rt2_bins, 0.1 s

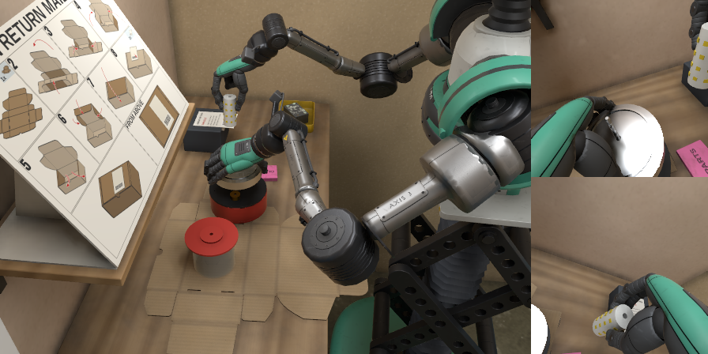R 558 -155 203, 2 9 -100, 98 -20 1, 23, tips 14 26 124, 25 64 126, 6 64 125, -10 43 56, -22 42 51. L 507 -19 109, 13 -34 -93, -97 -24 -4, 96, tips 15 18 119, 22 -112 120, 4 -110 124, -13 -105 122, -28 -104 103. Base. Camera 238 883 839, 17 -76 -62, -98 -22 0

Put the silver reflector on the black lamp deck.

0 128 128 128 128 128 128 232 128 128 128 128 128 128 128 128 128 128 128 128 128 128 128 128 128 120 128 128 128 0 128 128 128 128 128 128 128 128 128 128 128 128 128 128 128 128 128 128
